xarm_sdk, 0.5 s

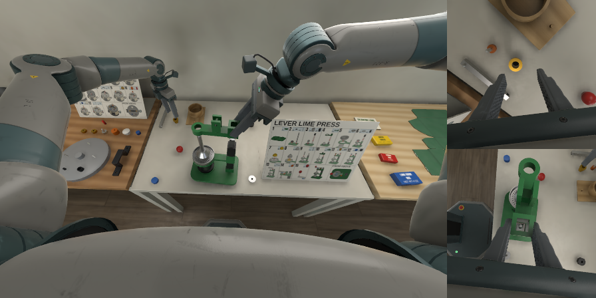R 439 -22 331, 3 45 -89, 100 -8 -1, 36. L 737 320 95, -1 -1 -100, -61 -79 2, 58. Base. Camera 127 3 701, 53 2 -85, 4 -100 0
right.set_servo_cartesian([439.3, -22.1, 331.4, -179.6, -26.7, 85.0])
right.set_gripper_position(237)
left.set_servo_cartesian([737.3, 319.7, 94.7, 179.0, 0.2, -37.8])
left.set_gripper_position(385)
base.move(0.0, 0.0, 0.0)

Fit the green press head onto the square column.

right.set_servo_cartesian([438.4, -22.7, 329.4, -179.6, -27.2, 85.1])
right.set_gripper_position(168)
left.set_servo_cartesian([752.6, 321.1, 76.5, 179.6, -0.2, -37.9])
base.move(0.0, -0.1, 0.0)
